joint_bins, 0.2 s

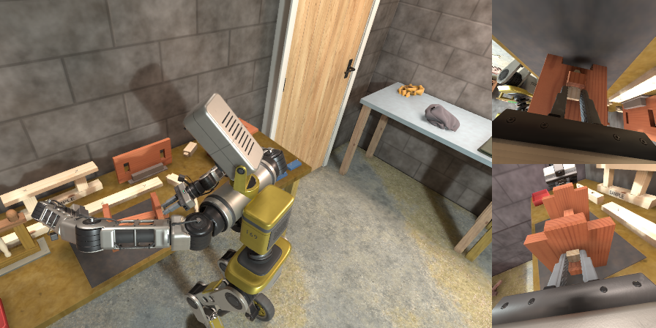R joints 60 29 -90 128 -166 47 53, 348 98 89, 43 78 -46, 88 -48 1, 23. L joints 95 47 -122 52 -29 96 56, 466 315 89, -33 -64 -69, 88 -48 1, 23. Torso joints 357. Base. Camera -378 658 1084, 41 -65 -63, -80 -59 8

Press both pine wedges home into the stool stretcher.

128 128 129 128 128 128 127 0 128 128 128 128 128 128 128 1 128 128 128 128
